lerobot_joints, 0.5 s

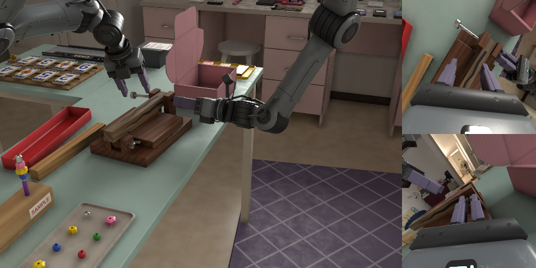R joints 26 15 -114 54 62 13 -97, 397 36 85, 66 75 0, 69 -61 -39, 15. L joints 13 44 -42 111 -55 -43 -88, 392 160 142, 29 -28 -92, -32 -93 19, 55. Torso joints 727. Base. Camera -801 286 624, 86 -22 -47, -26 -97 -1
{"right_j1.pos": 25.7, "right_j2.pos": 15.0, "right_j3.pos": -113.5, "right_j4.pos": 54.3, "right_j5.pos": 62.3, "right_j6.pos": 13.0, "right_j7.pos": -96.5, "right_grip.pos": 16, "left_j1.pos": 12.6, "left_j2.pos": 44.3, "left_j3.pos": -42.0, "left_j4.pos": 111.4, "left_j5.pos": -54.8, "left_j6.pos": -43.5, "left_j7.pos": -88.3, "left_grip.pos": 58, "t1.pos": 727.0, "forward.pos": 0.0, "left.pos": 0.0, "turn_left.pos": 0.0}

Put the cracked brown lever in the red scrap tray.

{"right_j1.pos": 25.7, "right_j2.pos": 15.0, "right_j3.pos": -113.5, "right_j4.pos": 54.4, "right_j5.pos": 62.3, "right_j6.pos": 12.9, "right_j7.pos": -96.6, "right_grip.pos": 0, "left_j1.pos": 12.6, "left_j2.pos": 48.4, "left_j3.pos": -48.4, "left_j4.pos": 118.6, "left_j5.pos": -50.9, "left_j6.pos": -47.5, "left_j7.pos": -107.3, "left_grip.pos": 58, "t1.pos": 727.0, "forward.pos": 0.0, "left.pos": -0.2, "turn_left.pos": 0.0}
